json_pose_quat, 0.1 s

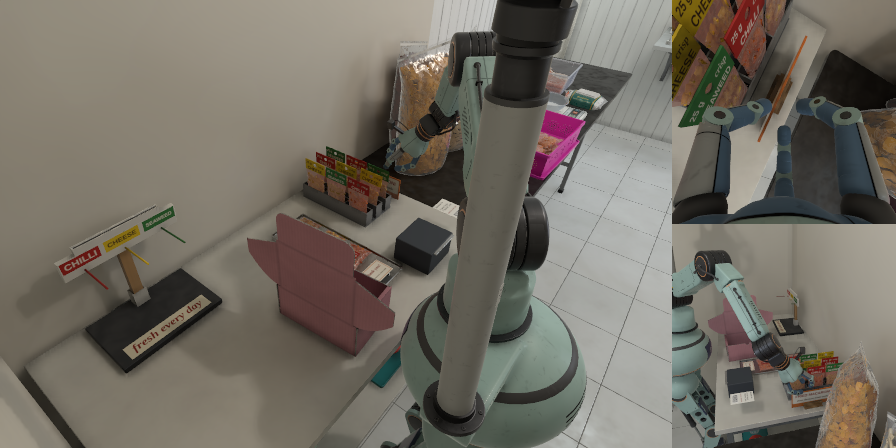R 482 -464 120, 56 10 -82, 0 -99 -12, 33, tips 0 -25 146, 21 12 146, -21 13 146. Base. Camera -147 589 837, 49 -61 -62, -77 -64 1
{"arm": {"position": [0.482, -0.464, 0.120], "rotation": [0.058, -0.954, 0.017, -0.293], "gripper": 0.033, "thumb": [0.000, -0.025, 0.146], "index": [0.021, 0.012, 0.146], "middle": [-0.021, 0.013, 0.146]}, "base": [0.000, 0.000, 0.000]}

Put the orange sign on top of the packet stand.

{"arm": {"position": [0.503, -0.457, 0.099], "rotation": [0.055, -0.954, 0.016, -0.295], "gripper": 0.020, "thumb": [0.000, -0.021, 0.145], "index": [0.016, 0.010, 0.145], "middle": [-0.016, 0.010, 0.145]}}
